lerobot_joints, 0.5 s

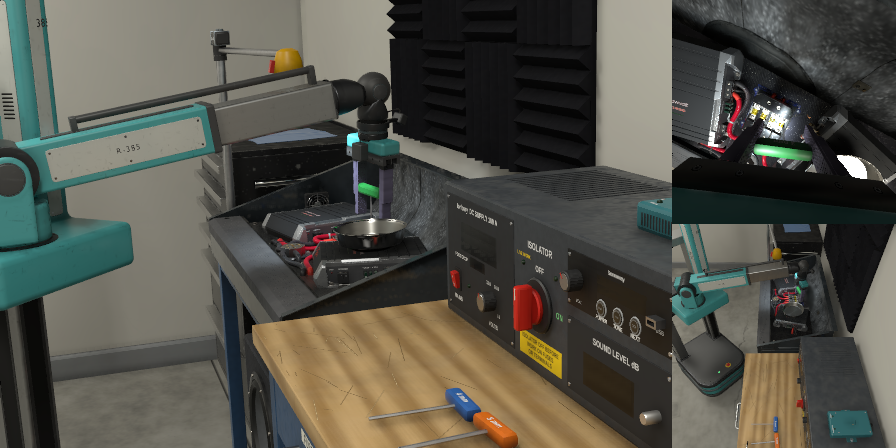R joints -51 97 232 5 -98 168, 494 598 909, -8 5 -100, 90 -43 -9, 75. Torso joints 559. Camera 1457 -1221 1340, -49 84 -22, 87 49 -5
{"j1.pos": -51.4, "j2.pos": 97.4, "j3.pos": 232.5, "j4.pos": 5.4, "j5.pos": -97.7, "j6.pos": 167.8, "grip.pos": 59, "t1.pos": 558.8}

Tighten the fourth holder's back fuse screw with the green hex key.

{"j1.pos": -50.9, "j2.pos": 97.9, "j3.pos": 235.1, "j4.pos": 6.7, "j5.pos": -98.9, "j6.pos": 135.8, "grip.pos": 51, "t1.pos": 558.8}
